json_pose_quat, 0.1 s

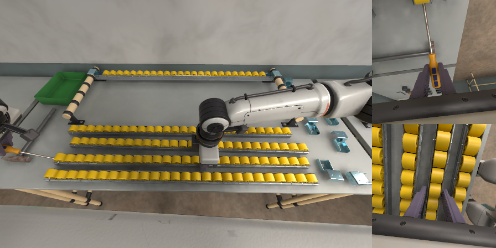R 345 -48 18, 0 -1 -100, -100 -4 0, 40. L 321 593 105, -2 61 -79, -100 -4 0, 22. Base. Head 3 54. Camera 143 3 525, 58 3 -81, 5 -100 0
{"right": {"position": [0.345, -0.048, 0.018], "rotation": [0.004, 0.720, -0.694, 0.000], "gripper": 0.040}, "left": {"position": [0.321, 0.593, 0.105], "rotation": [0.226, -0.681, 0.656, 0.234], "gripper": 0.022}, "base": [0.000, 0.000, 0.000], "head": [0.050, 0.949]}

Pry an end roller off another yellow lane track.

{"right": {"position": [0.345, -0.048, 0.019], "gripper": 0.029}, "left": {"position": [0.320, 0.621, 0.103], "rotation": [0.203, -0.689, 0.663, 0.210], "gripper": 0.000}, "head": [0.052, 0.949]}
